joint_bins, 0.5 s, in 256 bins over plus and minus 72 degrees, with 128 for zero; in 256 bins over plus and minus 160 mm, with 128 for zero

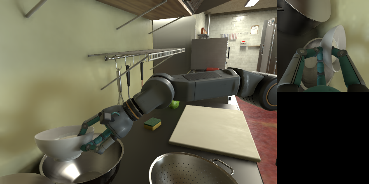R joints -24 58 34 -9 35 54, 863 359 233, 77 34 -54, 59 -72 38, 1, tips 0 -8 143, 5 7 144, -8 -5 141. Torso joints 569. Camera 604 696 485, 27 -93 -27, -96 -27 -4

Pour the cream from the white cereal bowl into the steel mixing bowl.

128 121 151 135 91 169 54 128 128 128 128 127 128 128 129 128 128
